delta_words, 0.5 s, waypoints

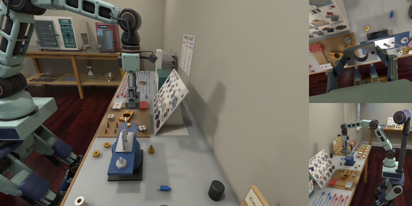R -83 263 543, -1 100 1, 8 1 -100, 105. Base. Camera 514, 2 47 88, 100 -3 0

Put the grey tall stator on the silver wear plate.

R left 14 up 12 near 117 tipnear 1 cw 2 close 9 B500500500
